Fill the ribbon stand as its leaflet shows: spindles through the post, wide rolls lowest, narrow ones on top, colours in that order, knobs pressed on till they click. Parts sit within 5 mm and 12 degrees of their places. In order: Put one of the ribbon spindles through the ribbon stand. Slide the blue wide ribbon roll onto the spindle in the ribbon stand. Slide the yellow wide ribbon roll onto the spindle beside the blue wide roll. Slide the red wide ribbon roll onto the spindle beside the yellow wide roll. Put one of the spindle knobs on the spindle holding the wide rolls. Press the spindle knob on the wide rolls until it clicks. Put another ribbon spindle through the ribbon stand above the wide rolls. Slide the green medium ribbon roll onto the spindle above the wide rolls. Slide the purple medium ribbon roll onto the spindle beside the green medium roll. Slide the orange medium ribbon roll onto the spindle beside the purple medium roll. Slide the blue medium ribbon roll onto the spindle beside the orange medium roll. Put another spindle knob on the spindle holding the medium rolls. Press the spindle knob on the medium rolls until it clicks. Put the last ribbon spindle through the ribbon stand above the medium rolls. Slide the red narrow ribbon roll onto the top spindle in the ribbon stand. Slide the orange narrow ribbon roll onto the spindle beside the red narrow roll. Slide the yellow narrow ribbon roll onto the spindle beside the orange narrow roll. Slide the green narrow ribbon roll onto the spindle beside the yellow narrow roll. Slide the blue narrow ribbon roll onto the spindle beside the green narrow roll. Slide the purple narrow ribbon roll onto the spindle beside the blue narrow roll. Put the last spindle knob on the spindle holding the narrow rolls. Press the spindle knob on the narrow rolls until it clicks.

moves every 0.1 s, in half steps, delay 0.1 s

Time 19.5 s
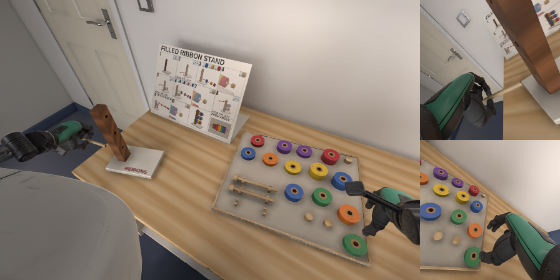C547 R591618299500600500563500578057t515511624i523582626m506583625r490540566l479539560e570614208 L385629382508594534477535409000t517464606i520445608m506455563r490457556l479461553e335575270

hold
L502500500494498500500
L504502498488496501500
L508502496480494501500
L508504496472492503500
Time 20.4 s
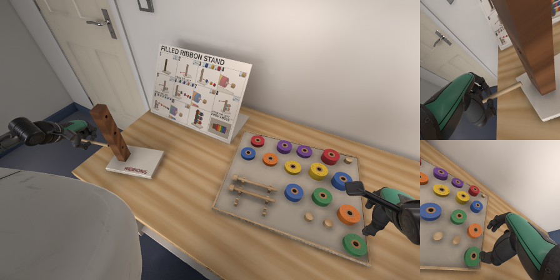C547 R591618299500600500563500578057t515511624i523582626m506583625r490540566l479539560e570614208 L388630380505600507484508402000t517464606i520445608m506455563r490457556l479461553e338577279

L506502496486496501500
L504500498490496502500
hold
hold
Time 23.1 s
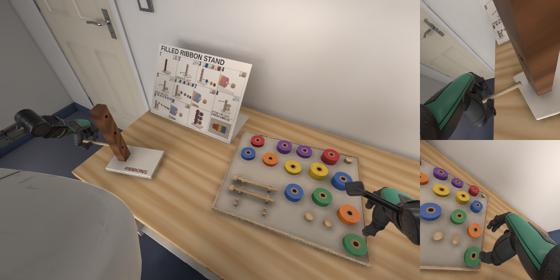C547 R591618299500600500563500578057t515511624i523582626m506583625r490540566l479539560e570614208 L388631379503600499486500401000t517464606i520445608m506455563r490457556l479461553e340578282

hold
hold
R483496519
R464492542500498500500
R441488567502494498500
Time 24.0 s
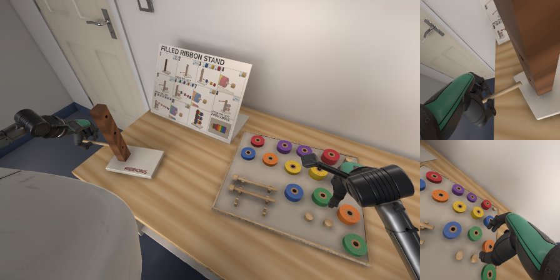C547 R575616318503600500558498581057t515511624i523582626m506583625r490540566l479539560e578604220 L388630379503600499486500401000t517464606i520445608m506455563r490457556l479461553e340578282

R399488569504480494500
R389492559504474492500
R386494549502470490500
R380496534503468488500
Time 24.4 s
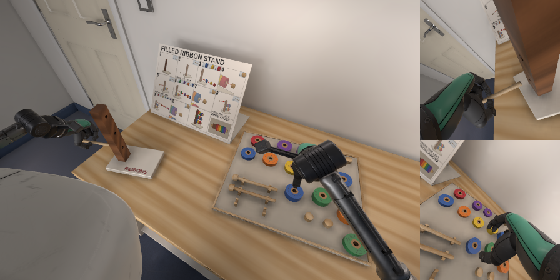C547 R555614331508600501546495589057t515511624i523582626m506583625r490540566l479539560e577605239 L388631379503600499486500401000t517464606i520445608m506455563r490457556l479461553e340578282

R379498524505464488500
R379502514505462486500
R381504508503462486500
R382506504503462486500
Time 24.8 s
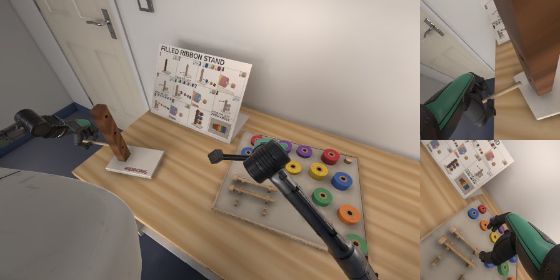C547 R531614336517598506521490597057t515511624i523582626m506583625r490540566l479539560e569609252 L388630379503600499486500401000t517464606i520445608m506455563r490457556l479461553e340578282

R382506504503460486500
R382506504503460486500
R382504504503462486500e453502554
R380508504503462488500e449500554
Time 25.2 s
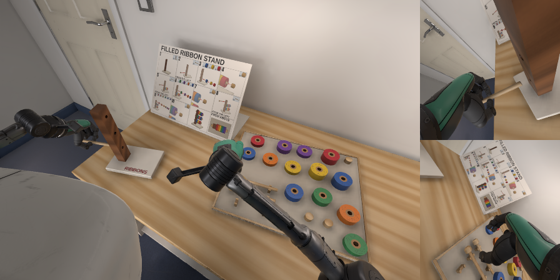C547 R504616337525596514490488599057t515511624i523582626m506583625r490540566l479539560e558612266 L388630379503600499486500401000t517464606i520445608m506455563r490457556l479461553e340578282

R380510502503464488500e443500551
R380516498503466488500e438504549
R380516496502470490500e434502545
R380522494502474492500
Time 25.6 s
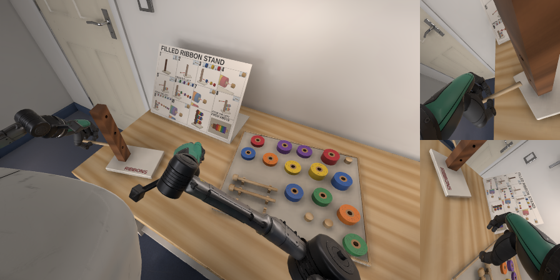C547 R483618338529593521469489594057t515511624i523582626m506583625r490540566l479539560e549612274 L388631379503600499486500401000t517464606i520445608m506455563r490457556l479461553e340578282

R382526490502476492500
R385532486500480494500
R387534487500484496500
R389536485502486496500
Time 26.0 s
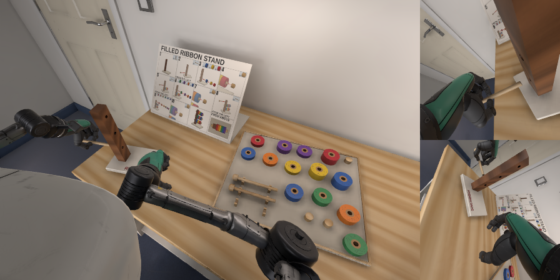C547 R457625336531592526453491588057t515511624i523582626m506583625r490540566l479539560e530613282 L388631379503600499486500401000t517464606i520445608m506455563r490457556l479461553e340578282

R395536483502488496500e425502516
R407534483502492498500e433498511
R420528488500494500500e447488513
R438522489500494500500e463478516
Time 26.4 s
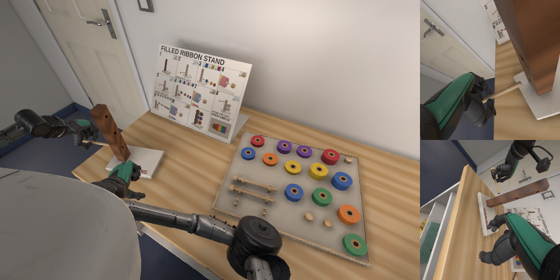C547 R439631334532590528448492585057t515511624i523582626m506583625r490540566l479539560e519613285 L388630379503600499486500401000t517464606i520445608m506455563r490457556l479461553e340578282

R456518492e477474519
R478510495500498500500e489482512
hold
R500498500
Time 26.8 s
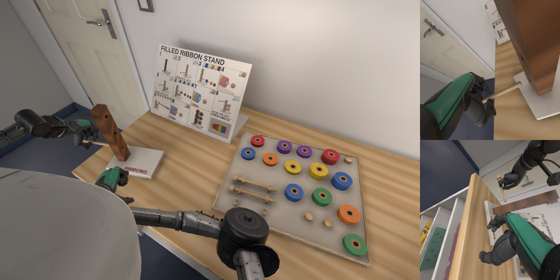C547 R431634333531590529446492584057t515511624i523582626m506583625r490540566l479539560e512609288 L388631379503600499486500401000t517464606i520445608m506455563r490457556l479461553e340578282

hold
R500500500
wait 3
L508502498
L514504497
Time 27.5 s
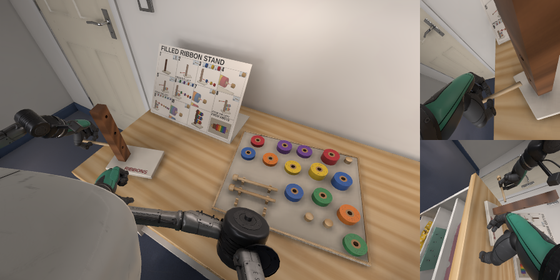C547 R431634333531590529446492584057t515511624i523582626m506583625r490540566l479539560e513609288 L388631379503600499486500401000t517464606i520445608m506455563r490457556l479461553e340578282

L518504497
L516500497
L514500497
L512498497
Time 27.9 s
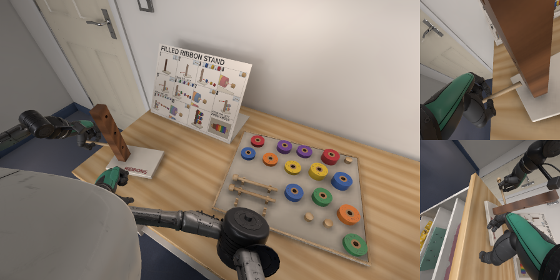C547 R431634333531590529446492584057t515511624i523582626m506583625r490540566l479539560e513609288 L391631379503600499486500401000t517464606i520445608m506455563r490457556l479461553e340578283

L512498497
L512498497
L508500496
L504500498
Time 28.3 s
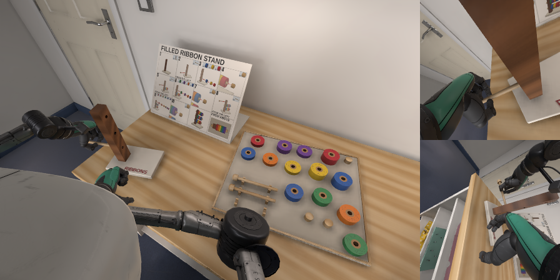C547 R431634333531590529446492584057t515511624i523582626m506583625r490540566l479539560e513609288 L394631378503600499486500401000t517464606i520445608m506455563r490457556l479461553e341578284

hold
hold
L502496498500498504500
L506492494502496508500
L516490493502496508500
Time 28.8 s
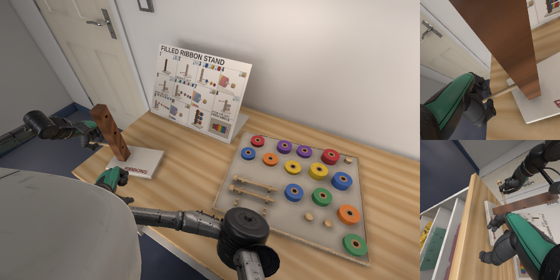C547 R431634333531590529446492584057t515511624i523582626m506583625r490540566l479539560e513609288 L394631378502600499487499401000t517464606i520445608m506455563r490457556l479461553e341578284

L526492491502498506500
L535496490502498504500
L541498488
L537500490
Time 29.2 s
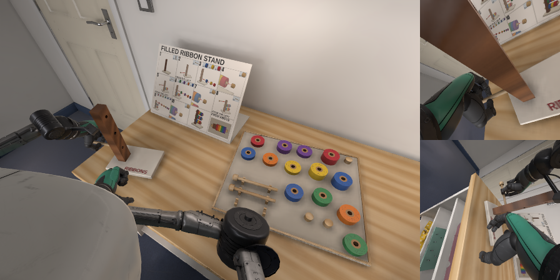C547 R431634333531590529446492584057t515511624i523582626m506583625r490540566l479539560e513609288 L399630376498600501489500401000t517464606i520445608m506455563r490457556l479461553e343579286

L530498491
L516498495
hold
hold
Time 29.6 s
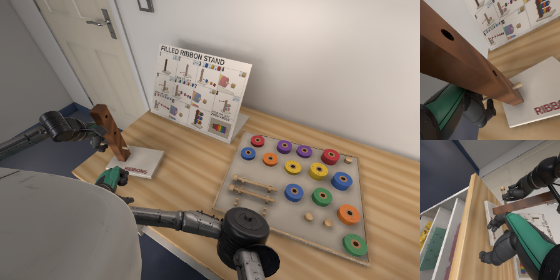C547 R431634333531590529446492584057t515511624i523582626m506583625r490540566l479539560e513609288 L404630375497600501489500401000t517464606i520445608m506455563r490457556l479461553e344580288

R526496501500504502500e528484507 Lt501494497i500507496l500501501
R556494503500510504500e554480507 Lt500498499i500502499
R590490504500518508500e576490498 Lt500501500i501500500l500499500
R606490503498522510500e585504484 Lt500501500i501499500l500499499
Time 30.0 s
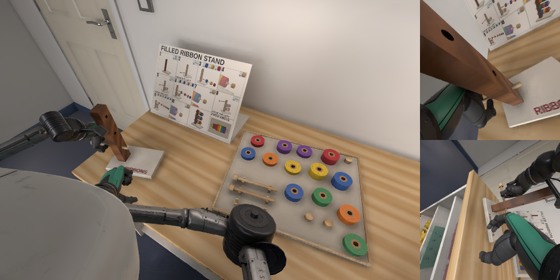C547 R436633333531591529448491585057t515511624i523582626m506583625r490540566l479539560e518607289 L404630375498600501489500401000t516465606i519445608m506455563r490456556l479462554e344580288

R616488506498524510500 Lt500502500i500498500
R620488506498524508500 L500498500t501502500i500498500
R622488506498524508500 Lt500506500i499493500m500500502r500501501l501500501
R622488506498524508500 L498500500t500509499i498488499m500501506r500502504
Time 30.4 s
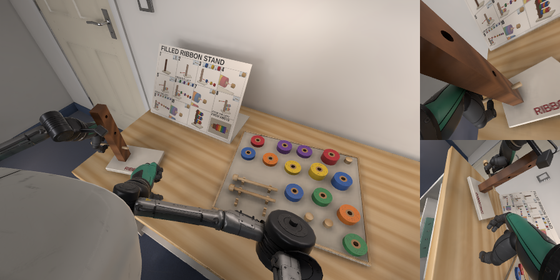C547 R462631334528593523465488593057t515511624i523582626m506583625r490540566l479539560e540608282 L404630375498600501489500401004t517468606i520442608m506455563r490456556l479461553e344580288

R620486506498524508500e586492454 L484500503498502498500t500509500i498489499m500500506r500502506l500499504
R620488506498524508500e583486450 L466500508498504494500t500504501i498493500m500500506r500501503l500500504
R620488506498524508500e579484444 L441500515499508488500t500501501m500500505r500500502
R620488506498524508500e573482439 L427500519499510486500m500501504r500500502l500500502
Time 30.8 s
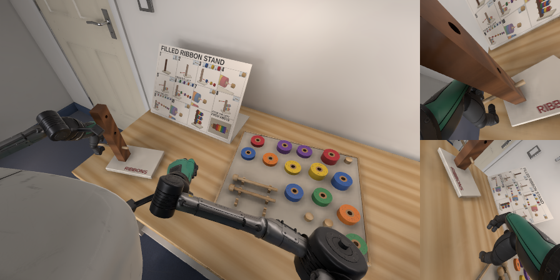C547 R483629335526595518479488597057t515511624i523582626m506583625r490540566l479539560e553607274 L402630375499600500488500401019t517477606i518430607m506456570r490459561l479460557e343579286

R620488506498526508500e567484435 L423500514497510484500l500500502
R620486506498526510500e557488433 L432500507497512484500r500500502
R622488506498524510500e553482432 L452500492497510484500r500500502
R622488506498524508500e551474434 L475502479499510486500
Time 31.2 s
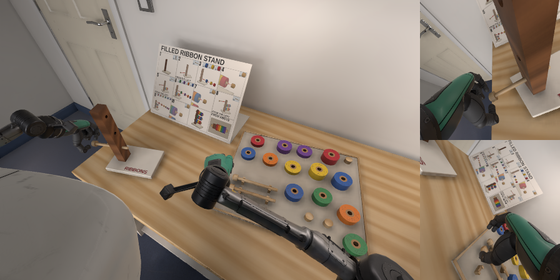C547 R510626335521597512499488599057t515511624i523582626m506583625r490540566l479539560e570603257 L386630378511599497479500402018t516476606i517429608m506457574r490459564l478461559e338577279

R622488506498524508500e547466436 L491500476498508490500r500501501
R620488506498524508500 L495498482498506494500r500501501
R622488506498524508500 L496500490498502496500
R622488506498524508500
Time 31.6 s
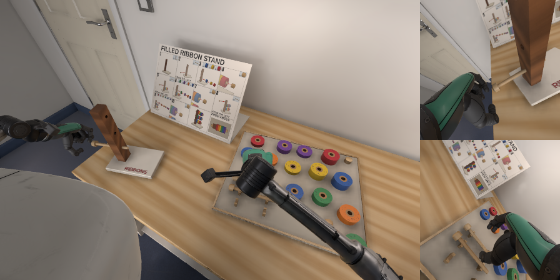C547 R531624336517598508514490598057t515511624i523582626m506583625r490540566l479539560e577598248 L385630374517598496475500403018t516476606i517429608m506457574r490459565l478461559e337576275

R622488506500524508500
R622488506500524508500
R622488506500524510500
R622488506498524510500
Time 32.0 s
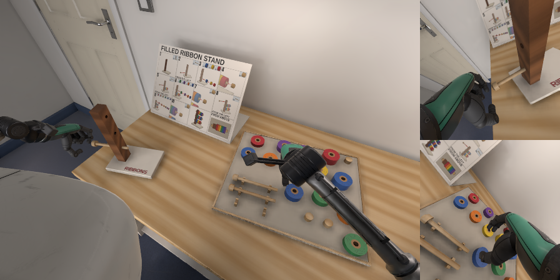C547 R559621337512599504533493594057t515511624i523582626m506583625r490540566l479539560e583590236 L384630374518598495475500403018t516476606i517429608m506457574r490460566l478461559e336576275

R620490504498524508500
R620488504498524508500e507480488
R616490504500524508500e504484494
R608494505500524508500e502490502
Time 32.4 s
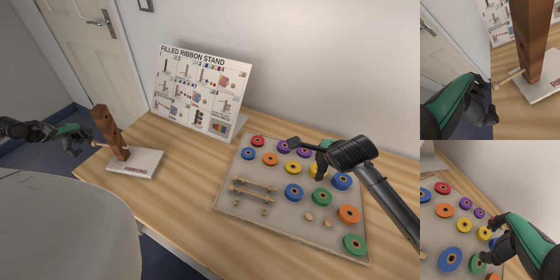C547 R580619338506600501547496588057t515511624i523582626m506583625r490540566l479539560e584587233 L384630374518598495475500403018t516476606i517429608m506457574r490460566l478461559e336576275

R586512504500520506500e498502506
R562530503500516504500
R532540502500510502500
R512536501500506500500
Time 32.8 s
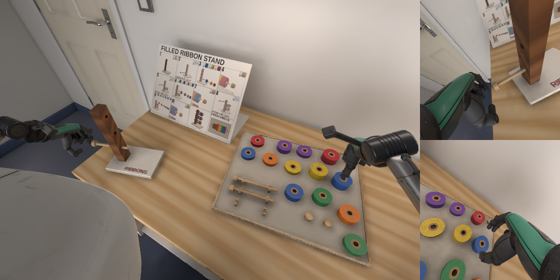C547 R597621338500600500559500581057t515511624i523582626m506583625r490540566l479539560e584587234 L384630374518598495475500403018t516476606i517429608m506457574r490460566l478461559e336575275

R502520500
hold
R500500498500500500500 L500498498
hold
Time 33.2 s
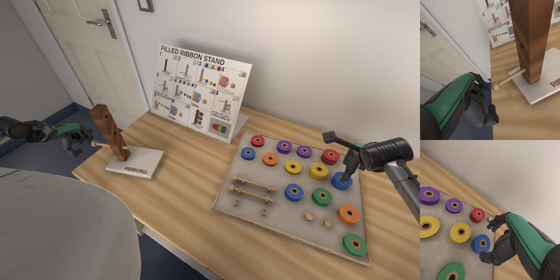C547 R599626339500600500561500579057t515511624i523582626m506583625r490540566l479539560e583588234 L384630374518598495475500403018t516476606i517429608m506457574r490460566l478461559e336575275

hold
L500500500
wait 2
R502514498 L504500498
R506530496500502500500 L510500494
R506542494 L520500493
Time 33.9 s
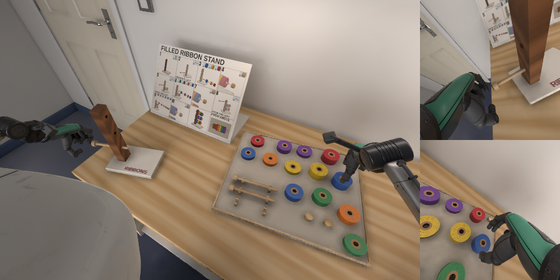C547 R599628338500600500561500579057t515511624i523582626m506583625r490540566l479539560e583589234 L385630374518598495475500403018t516476606i517429608m506457574r490460566l478461559e336575275

R504540496 L528498491502500500500
R502534498 L539496490
R500524500 L543496490
R500514500 L545496490
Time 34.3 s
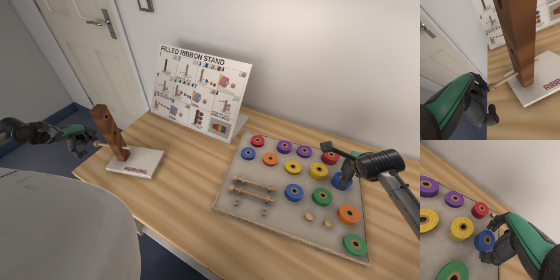C547 R600635338500600500562500579057t515511624i523582626m506583625r490540566l479539560e583590233 L390630372518598496475501403018t516476606i517429608m506457574r490460566l478461559e337576275

L543496490
L543496488
L541496488
L537496490
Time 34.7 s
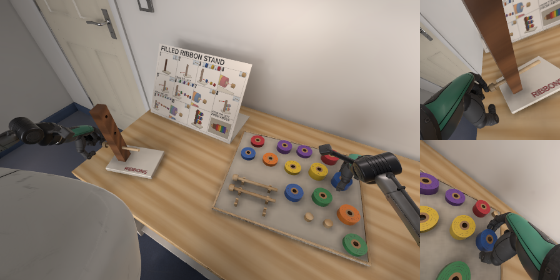C547 R600637338500600500562500579057t515511624i523582626m506583625r490540566l479539560e583590233 L400629370518598496475501403018t516476606i517429608m506457574r490460566l478461559e338577277

L526496493
L518498497
L512500499
L506500498
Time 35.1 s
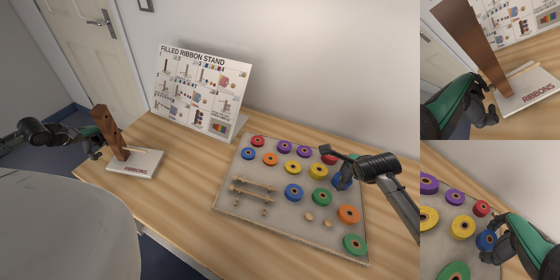C547 R600637338500600500562500579057t515511624i523582626m506583625r490540566l479539560e583590233 L405629368518598496475501403018t516476606i517429608m506457574r490460566l479461559e338577279

hold
hold
hold
Rt500505500i500495500m500495500
hold
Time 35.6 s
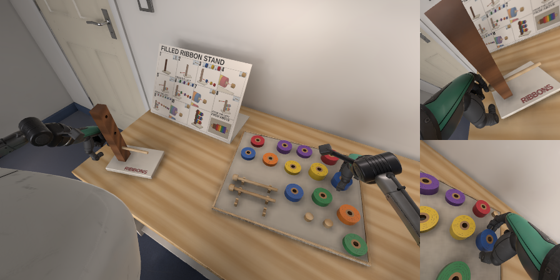C547 R600637338500600500562500579057t515511624i523582626m506583625r490540566l479539560e583590233 L405629368518598496475501403018t516476606i517429608m506457574r490460566l479461559e338577279

Rt500505500i500495500m500495500
Rt500504500i500495500m500495500
Rt500502500i500498500m500499500
Rt500509499i500496499m500497499r500500498l500500498
Rt501516497i499494499m500494498r500500497
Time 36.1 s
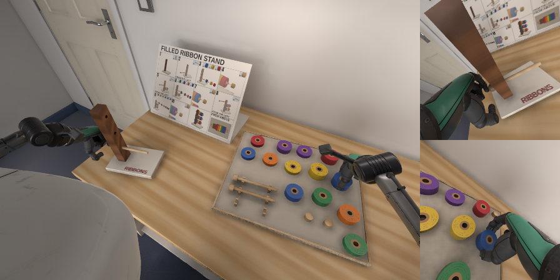C547 R600637338500600500562500579047t515515625i524576626m506578626r490540566l479539560e583590233 L405629368518598496475501403018t516476606i517429608m506457574r490460566l478461559e338577279

Rt501518497i499493499m500493498r500500497l501500497
R500486500500500502500t501518497i499490499m500491498r500500497
R502464500500502506500m500490498r500500497l501501498 L504498498
R498436500501502512500r500500497l500500498
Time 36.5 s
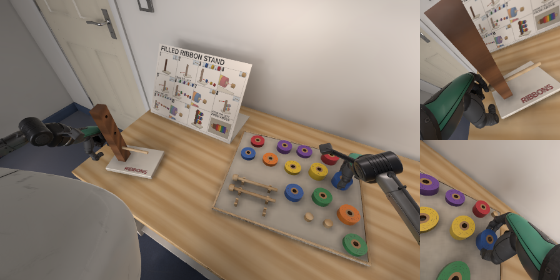C547 R600634338498600500562501579045t515517624i524576626m506577625r490540561l479540556e583590233 L405629368518598496475501403018t516476606i517429608m506457574r490460566l479461559e338577279

R488414497501504516500r500500497l500500498
R468404494501504518500
R442408493501504520500i499491498m500491498r500501498l500501498
R422418492501504520500
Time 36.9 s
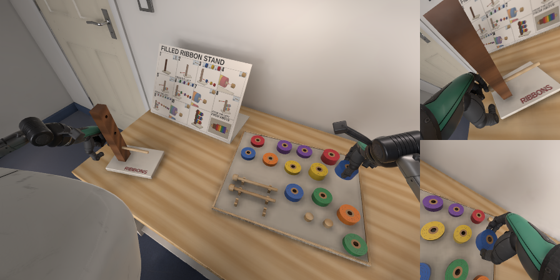C547 R594616337486599502563508577044t515517624i524575626m506577625r490540558l479540553e584586234 L406629368518598496475501403018t516476606i517429608m506457574r490460566l479461559e338577279

R414422492501504520500e501486514
R412424490499502520500t501517497i499492499m500492498r499501498l500501498
R412424490499502520500 Li500501500
R410426492501504520500
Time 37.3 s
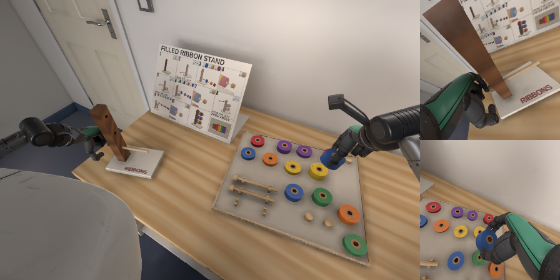C547 R576601335473596502563516576045t515517624i524576626m506577625r490542556l478542551e584584237 L406629368518598496475501403018t516476606i517429608m506457574r490460566l479461559e338578279

R410426492501504520500t501518497i499491499m500491498r500502499
R410426492501504522500
R408428494501504524500
R404440497501504524500
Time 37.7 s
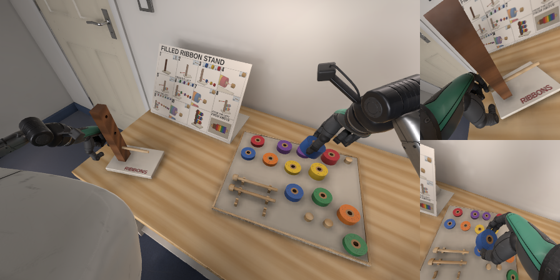C547 R560588334462592505563522574045t515517624i524576626m506577625r490543555l478542551e582584243 L406629368518598496475501403018t516476606i517430608m506457574r490460566l479461559e338578279

R398454501501504526500
R392472507501504530500t501516497m500492498e482506545
R389492513500504534500i499492498 Li500499500
R391514521502506536500
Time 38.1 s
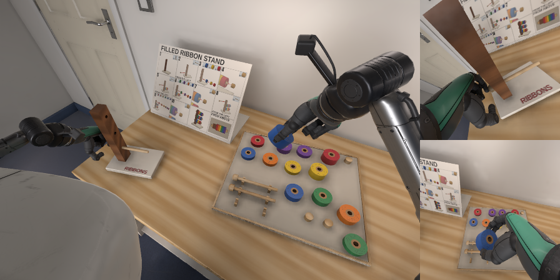C547 R535580335443582507560535572045t515517624i523575626m506577625r490543555l478542551e578585255 L406629368518598496475501403018t516476606i517430608m506457574r490460566l479461559e338578279

R397534525502506536500
R402550529502506536500t501518497i499491499m500491498
R408560530502504534500 Li500500499
R410566532502506534500
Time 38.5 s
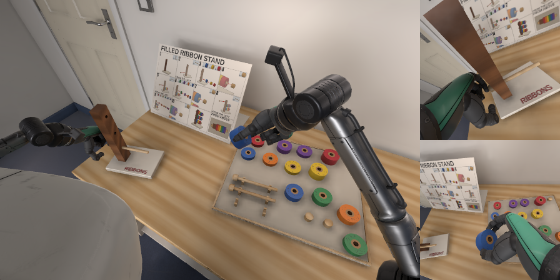C547 R517587341427568510554547570045t515517624i523576625m506577625r490543555l478542551e574592258 L406629368518598496475501403018t516476606i517429608m506457574r490460566l479461559e338578279

R410568532502506534500
R410568532502506534500
R410568532502506534500
R410568532502506534500 Li500501501
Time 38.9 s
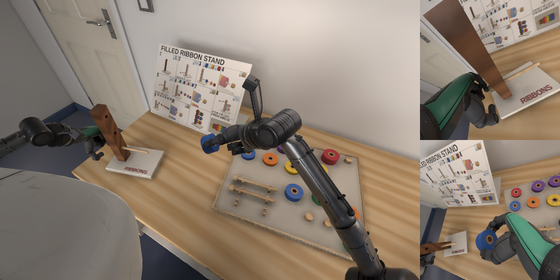C547 R498600347414549514544557569045t515517624i523576626m506577625r490543555l478542551e568604260 L406629368518598496475501403019t516476606i517429607m506457574r490460566l479461559e338578279

R410568532502506534500e454558500
R410568534502506534500e450556500
R410568534502508534500
R412568532502508532500
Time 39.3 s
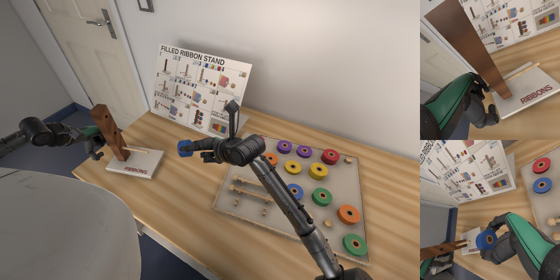C547 R477614355405525518531567568045t515517624i523576626m506577625r490543555l478542551e556618261 L406629368518598496475501403018t516476606i517430608m506457574r490460566l479461559e338577279

R416564530503508530500
R425558526503506526500
R437548523503506522500
R451534518503504516500 Li500499500
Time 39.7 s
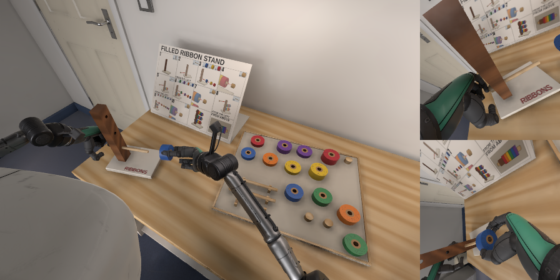C547 R462625361403506523520571568045t515517624i523576626m506577625r490543555l478542551e543628261 L406629368518598496475501403018t516476606i517430608m506457574r490460566l479461559e338578279

R461520512501504512500
R476508509
R488502503
Li500500499
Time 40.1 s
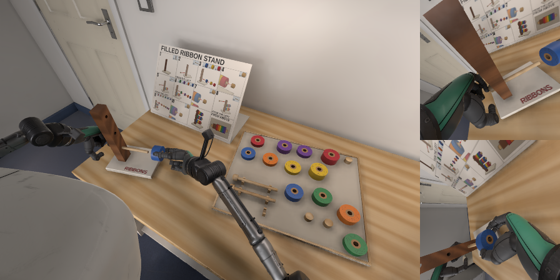C547 R456627363403501524518571568045t515517624i523576626m506577625r490543555l478542551e538630262 L406629368518598496475501403018t516476606i517429608m506457574r490460566l479461559e338578279

R500500498500500500500
hold
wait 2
Re514490505
Re529478513 Li500501501
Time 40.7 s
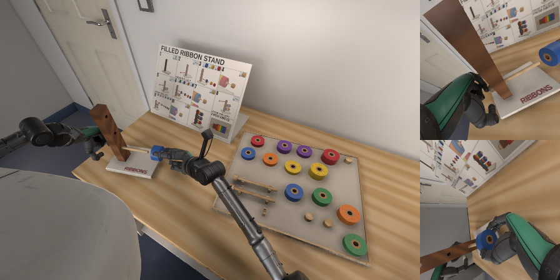C547 R456628363403501524518571568045t515517624i523576626m506577625r490543555l478542551e538630262 L406629368518598496475501403018t516476606i517429607m506457574r490460566l479461559e338578279

Re539468518
Re537468516
R502500500
hold
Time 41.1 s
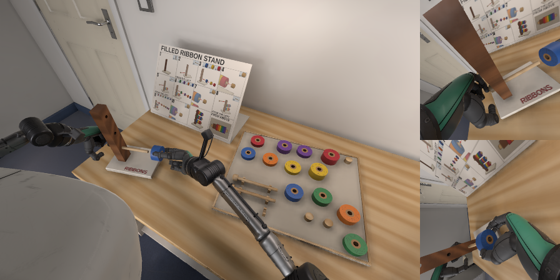C547 R456627363403501525518571568045t515517624i523576626m506577625r490543555l478542551e545624265 L406629368518598496475501403018t516476606i517430608m506457574r490460566l479461559e338578279

hold
hold
R492500500 Li500500499
R482500501500500502500
R478500503500502502500 Li500499500
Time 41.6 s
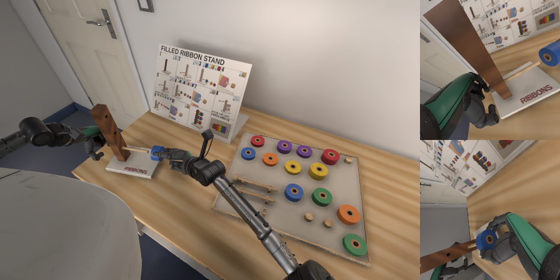C547 R456628363403501524518571568045t515517624i523576626m506577625r490543555l478542551e545624265 L406629368518598496475501403018t516476606i517430608m506457574r490460566l478461559e338578279

R480500503
R484500503
R488500501
R492498502
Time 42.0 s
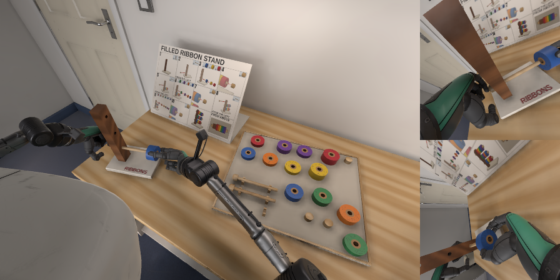C547 R452628364403500525518571568045t515517624i523576626m506577625r490543555l478542551e541625266 L406629368518598496475501403018t516476606i517429608m506457574r490460566l479461559e338578279

R490498502
R482498505e490498510
R474500507e483498511
R470498509e477500513
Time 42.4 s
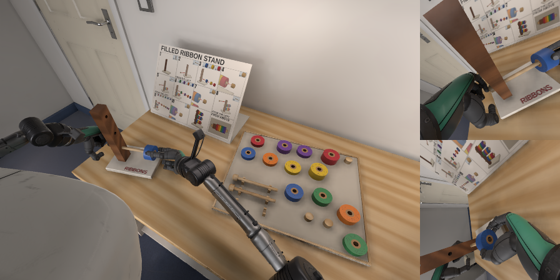C547 R449628365403500525518571568045t515517624i523576626m506577625r490543555l478542551e540625267 L406629368518598496475501403018t516476606i517429608m506457574r490460566l479461559e338578279

R468498506e475500511
R472500507500502500500e477500511
R478498505
R488500503
